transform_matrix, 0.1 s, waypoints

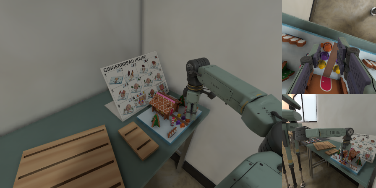R 648 -379 83, -8 -9 -99, -74 67 0, 32. Base. Camera 242 -20 539, 80 -19 -57, -23 -97 0
matrix: -0.665 -0.742 -0.081 0.648 -0.737 0.670 -0.091 -0.379 0.122 0.000 -0.993 0.083; gripper: 0.032
base: 0.000 0.000 0.000

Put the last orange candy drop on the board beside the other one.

matrix: -0.666 -0.741 -0.083 0.624 -0.736 0.671 -0.090 -0.394 0.122 0.001 -0.993 0.123
base: 0.000 0.001 0.000
